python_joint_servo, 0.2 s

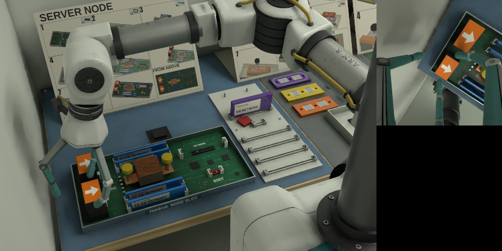R joints 105 -5 -94 81 -79 73 -5, 421 288 922, 0 23 -97, 2 -97 -23, 82, tips 0 -48 199, 41 24 199, -41 24 199. Torso joints 276. Camera -167 242 1575, 71 -23 -66, -33 -94 -2
arm.servo_j([1.834, -0.093, -1.646, 1.417, -1.382, 1.279, -0.094])
arm.gripper.move(0.082)
arm.move_thumb(0.000, -0.048, 0.199)
arm.move_index(0.041, 0.024, 0.199)
arm.move_middle(-0.041, 0.024, 0.199)
torso.move(0.276)

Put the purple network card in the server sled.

arm.servo_j([1.852, -0.011, -1.624, 1.471, -1.366, 1.320, -0.219])
arm.gripper.move(0.076)
arm.move_thumb(0.000, -0.042, 0.199)
arm.move_index(0.037, 0.021, 0.199)
arm.move_middle(-0.036, 0.021, 0.199)
